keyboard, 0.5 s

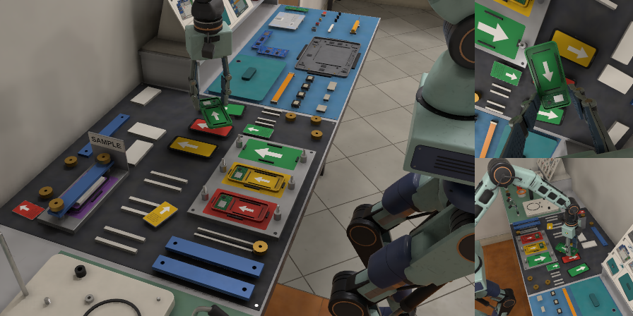R -66 605 1007, -1 100 1, -95 -1 -30, 57. Base. Camera 1477, 0 62 79, 100 0 0

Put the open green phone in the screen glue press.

> d93 f1 s87 q36 x9
